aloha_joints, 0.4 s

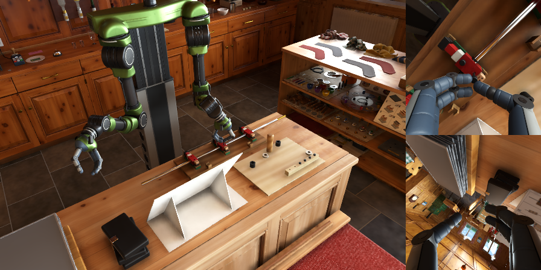R joints 50 -10 136 0 -38 -144, 434 -556 1146, 77 -32 -55, -9 80 -60, 41, tips 0 -30 145, 12 29 147, -12 29 147. L joints -26 -6 124 -37 -99 -126, 413 133 958, -3 2 -100, 76 65 -1, 1, tips 0 9 129, 12 -11 131, -12 -7 130. Torso joints 690. Base. Camera 1503 -664 1967, -69 43 -58, 56 83 -6
[-0.451, -0.111, 2.170, -0.644, -1.726, -2.207, 0.01, 0.000, 0.009, 0.129, 0.012, -0.011, 0.131, -0.012, -0.007, 0.130, 0.870, -0.178, 2.378, 0.007, -0.666, -2.521, 0.33, 0.000, -0.030, 0.145, 0.012, 0.029, 0.147, -0.012, 0.029, 0.147, 0.690, 0.000, 0.000, 0.000]

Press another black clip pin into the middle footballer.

[-0.449, -0.117, 2.160, -0.642, -1.712, -2.198, 0.00, 0.000, 0.007, 0.128, 0.012, -0.008, 0.130, -0.012, -0.008, 0.130, 0.870, -0.178, 2.378, 0.008, -0.666, -2.522, 0.33, 0.000, -0.030, 0.146, 0.012, 0.028, 0.147, -0.012, 0.028, 0.147, 0.690, 0.000, 0.000, 0.000]
